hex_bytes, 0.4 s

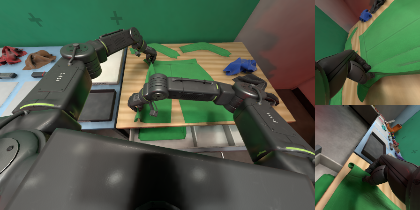R -95 458 214, 0 100 0, -99 0 11, 0, tips 11 31 105, 18 42 106, 5 43 106, -10 37 102, -24 40 92. L -36 485 570, 0 100 0, -95 0 -31, 0, tips 15 -26 104, 18 -39 104, 4 -37 105, -10 -38 103, -23 -40 92. Base. Head 10 62. Camera 687, 0 89 47, 100 0 0

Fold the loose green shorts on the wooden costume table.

7D86DB6C37F97FF7D6FFF8008008008008008008008008008008008008008008008197AA7577FF8027F1FFF800800800800800800800800800800800800800800800800800800800800
